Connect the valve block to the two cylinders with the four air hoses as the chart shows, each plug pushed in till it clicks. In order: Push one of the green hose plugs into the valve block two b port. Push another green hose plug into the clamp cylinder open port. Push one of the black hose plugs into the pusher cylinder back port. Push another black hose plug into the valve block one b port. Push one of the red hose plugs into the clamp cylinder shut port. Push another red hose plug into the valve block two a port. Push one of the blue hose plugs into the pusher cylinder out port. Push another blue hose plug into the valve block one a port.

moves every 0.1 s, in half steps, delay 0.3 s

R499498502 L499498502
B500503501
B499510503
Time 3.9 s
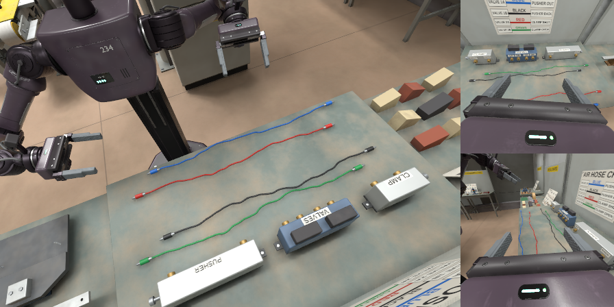C557 R393623333596519521522496403110e280643368 L498607384516556419402501481110e476613498

R500500503 L500500503 B499520506
B498531508
B498540511
B497547513
B496552514
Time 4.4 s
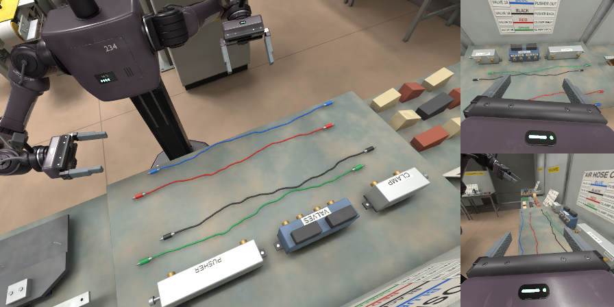C557 R399623335596519522524496403110e285643368 L503606387517557419402501480110e480613500

B496556515
B496559516
B496559517
B496558516
B497555515
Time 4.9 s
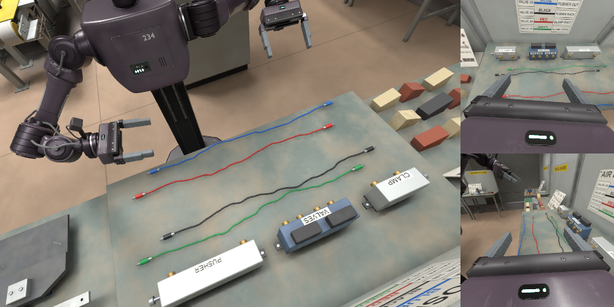C557 R433623346594519528529496404110e314643372 L533606403521556420403501475110e502613514

B497550514
B497544512
B497536510
B498527508
B499517505
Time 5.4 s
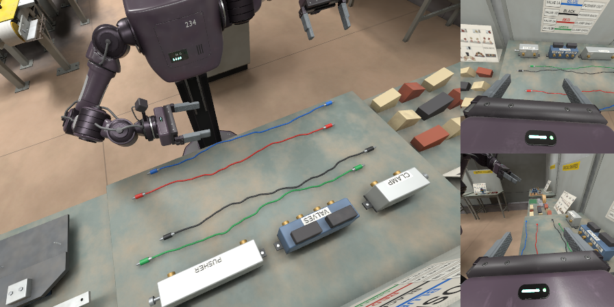C557 R468623359592519533534496406110e348643378 L565607422526556422405500469110e528613531

B500507502
hold
hold
hold
hold
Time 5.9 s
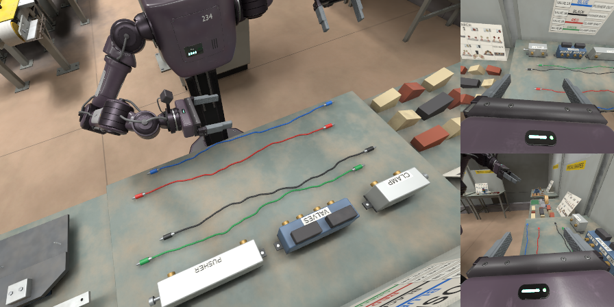C557 R480623364592519535536496407110e362643382 L575607430527556422405501467110e538613539

hold
hold
hold
L496498501
hold
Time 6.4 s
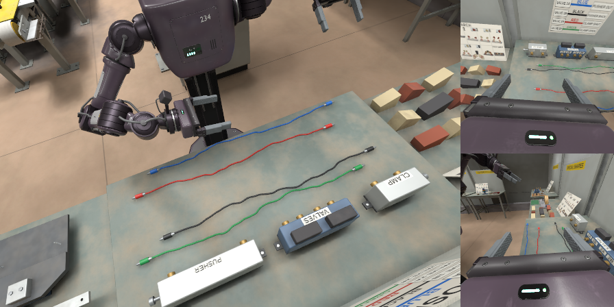C557 R479623364592519535536496407110e362643382 L575607429527556422405501467110e537613539

R497500500 L499500501
R492506491499510501500 L506506492500498500500
R485514478498520504494 L513514479500494500496
R480520467500528506500 L519524468501490501500
R476524460498532507491 L527530461503488500493
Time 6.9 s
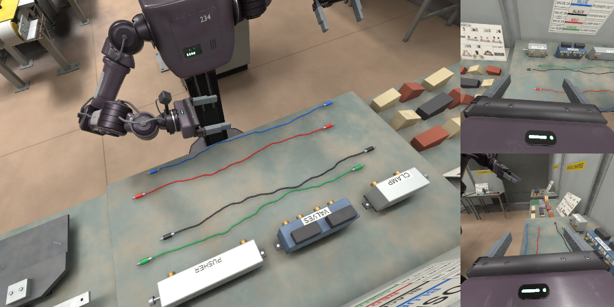C557 R479624363592519534535496407110e362643382 L575607429528556422406501467110e537613539

R473526457500534508500 L528534457503486500500
R473526457500536508496 L530534456501486501497
R473526457500536508500 L530534456500486500500
R470526457501536507497 L527536455501484499497e551480460
R470526457501538507500 L524538455503482500500
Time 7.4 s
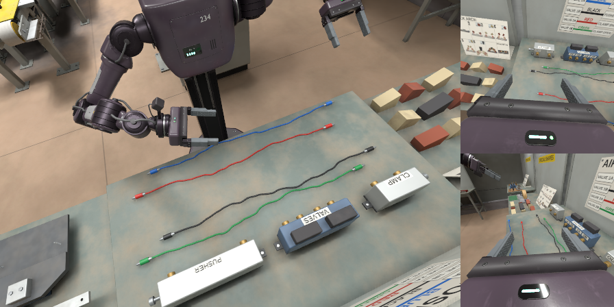C557 R473630353596526506507497400097e354643390 L582615418535558427409501458100e545607535

R470528457501538507496 L522538454501482501496
R469528458503536509500e494510525 L522540454501482501500
R469526458503536509496 L521540455503482500495
R469526458504536507500 L518540455503480500500
R467528457504536507497 L515540455501478501496
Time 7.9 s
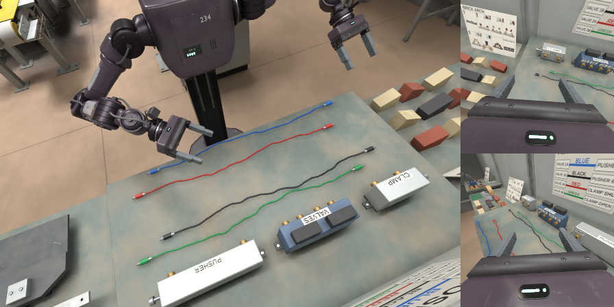C557 R466638340590533473472497404090e347644399 L590626405545560434417500444093e559601525

R466528458504536507500 L513540455501478501500
R466528461504538507496 L510542455504478502495
R466526461505538506500 L507542458503478503500
R464526459505536506496 L505542459501478501496
R464526459505536506500 L504540460501478501500
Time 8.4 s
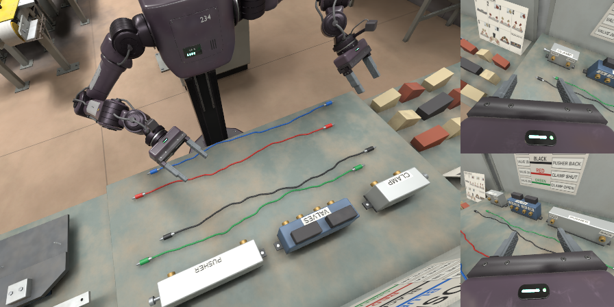C557 R457646328573541446441497419079e347646403 L595638392556562445430500429079e572599505

R466526461507536504497e523522498 L500540462503478503495
R466526464506536503500e527524496 L498540463503478503500
R466528464507536504496e523518492 L497540465501478501495e501506405
R463526464507538504500e523514486 L495540466503478503500e496488405
R463524464507538502496 L494536467501478504496e490466408
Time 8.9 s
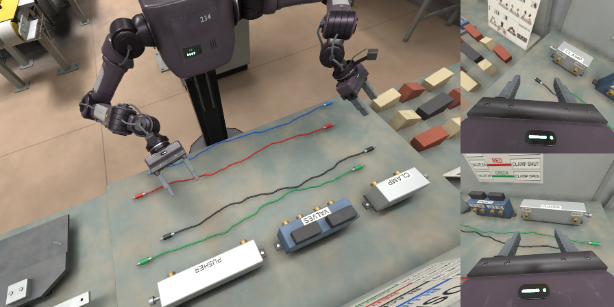C557 R448654316548548427417498444072e350649404 L597650380564565459446500416070e579601480

R464526465507536502500e522508479 L492536469500476503500e481462408
R464526465507536502497 L495532469501476501495e474468409
R463526466507536502500 L494536470501478501500e470478410
R464528468508536500496 L492538471500478503496e467492418
R466524467508536500500 L491538470500478503500e461500418
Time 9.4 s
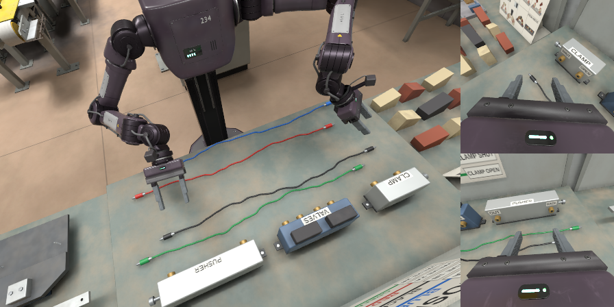C557 R438661305519555418403498476061e357654401 L596661370569568475466500406056e577597455

R467524468508536500497 L491538467501478504495e457510422
R465524469507536499500 L491536470501478504500e452508427
R465526469507536499496 L491534473500480503497e451508434
R465526469507536499500 L491528476499482501500e451510439
R467524471507536496496 L492524480500484503500e453512451
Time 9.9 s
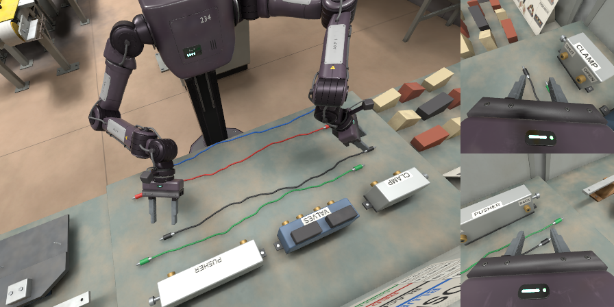C557 R429669295490561422401499511054e362652392 L594672361571570492487501401047e568594433

R470524471507536496500 L495520483500488503500e460514461
R470526471507536496497 L495516486499490501497
R470524471506536497500 L496514490499492501500
R470524474506534497500 L496512493499492501500
R474518478504528496500 L497508494499494501500
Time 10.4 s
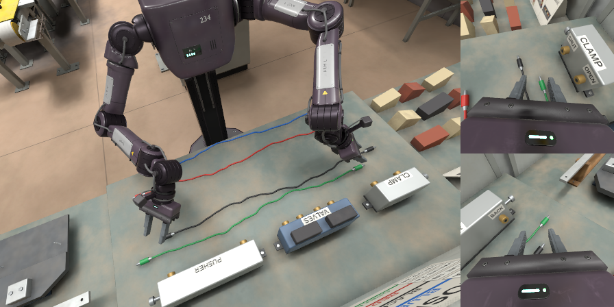C557 R420677286467567434410499545043e370651384 L593680354569572502503501400041e556597418

R479516484503524494496 L497508494500496500500
R486512488502518496500 L497506497500496500500
R489508491501514499500 L499504499500496500497
R492504494501510499500 L499502499
R493502496501508499500 L497502500499498501500
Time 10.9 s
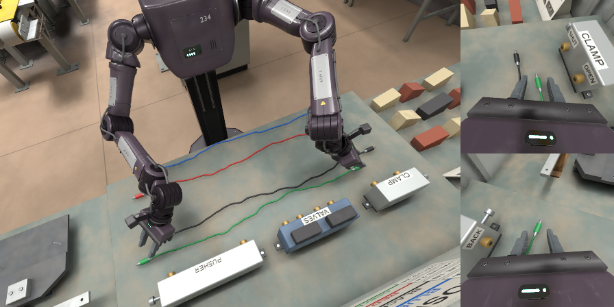C557 R413683279453572449427500568039e380649378 L592683351569572506509500400041e550601413

R496502498501506499500 L499502501
R497500500 L500502503500498500500
R497500500500502500500 L500500503
R497500500500504500500 L499500501500498500500
hold
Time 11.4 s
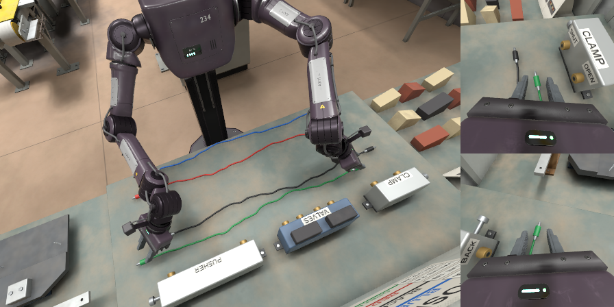C557 R411685277449573454433500574039e384648375 L592685350568573508512500401038e548602411

hold
hold
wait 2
R498498504 L500496506
L501496507
R498496504
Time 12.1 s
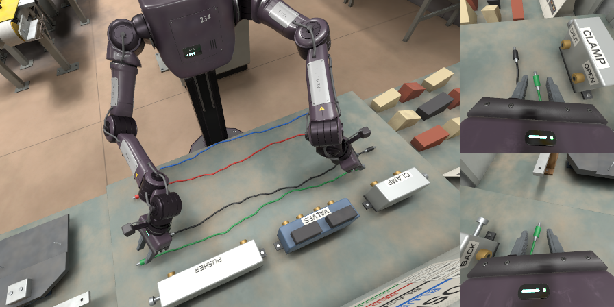C557 R410685276449573455434500575039e385648375 L592685350568573509513500401038e547603410

hold
L498498504
hold
R499502501500502500500 L500502503
R496510496500508500500 L503516503500494500500
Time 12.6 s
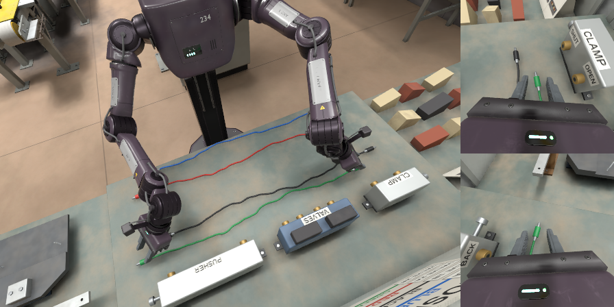C557 R410685277449573455434500575039e384648375 L592685350568573509513500401038e547603411

R493518493500514500500 L504530502500492500500
R490528490500516500500 L504534502500494500500
R489532491499512499500 L506532503500496500500
R493528496499506499500 L503526506
R496524501 L500516506
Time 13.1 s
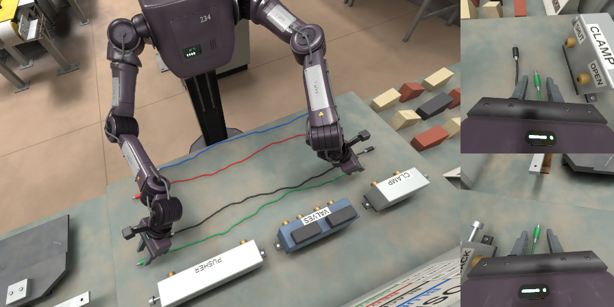C557 R409688275445573459440499580039e387647373 L592690350567573512517500401038e544607409

L501506507
L500500506
R500498503
R500498503500500500461 L498498504500500500462
hold
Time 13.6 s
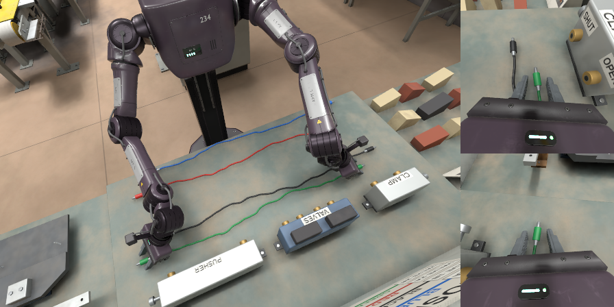C557 R408695274444573461443500582039e390646372 L593695350567573513518500402038e540612407

hold
L498498507
hold
hold
hold
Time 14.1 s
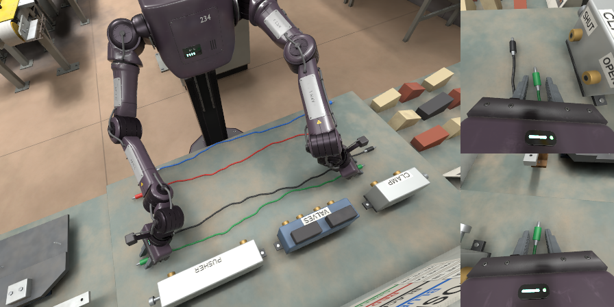C557 R408695274444573461443500582025e390646372 L593695350567573513518501402028e539612407

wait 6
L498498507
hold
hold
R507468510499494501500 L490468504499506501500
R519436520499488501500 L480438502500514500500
